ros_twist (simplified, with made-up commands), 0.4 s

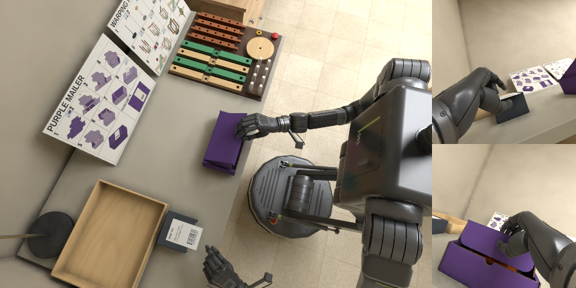R 401 -19 128, 70 50 -50, 56 5 83, 22, tips 17 32 123, 21 69 125, 4 70 125, -12 72 121, -28 68 110. L 396 397 89, 74 -56 -38, -45 1 -89, 15, tips 15 -25 125, 15 -68 126, 6 -44 75, -10 -40 66, -22 -39 59. Base. Camera 403 314 999, 9 -30 -95, -95 -30 0

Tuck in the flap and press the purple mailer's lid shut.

right_twist: {linear: {x: -0.019, y: 0.000, z: -0.033}, angular: {x: 0.00, y: -0.04, z: 0.00}}
right_gripper: {position: 0.043}
right_thumb: {thumb_x: -0.004, thumb_y: -0.042, thumb_z: 0.003}
right_index: {index_x: 0.000, index_y: 0.027, index_z: 0.002}
right_middle: {middle_x: 0.000, middle_y: 0.018, middle_z: 0.003}
right_ring: {ring_x: 0.000, ring_y: 0.010, ring_z: 0.001}
right_little: {little_x: 0.000, little_y: 0.025, little_z: 0.000}
left_twist: {linear: {x: 0.000, y: 0.000, z: 0.000}, angular: {x: 0.00, y: 0.00, z: 0.00}}
left_gripper: {position: 0.016}
left_thumb: {thumb_x: 0.000, thumb_y: 0.000, thumb_z: 0.000}
left_index: {index_x: 0.000, index_y: 0.000, index_z: 0.000}
left_middle: {middle_x: 0.000, middle_y: 0.000, middle_z: 0.000}
left_ring: {ring_x: 0.000, ring_y: 0.000, ring_z: 0.000}
left_little: {little_x: 0.000, little_y: 0.000, little_z: 0.000}
cmd_vel: {linear: {x: 0.000, y: 0.000}, angular: {z: 0.000}}
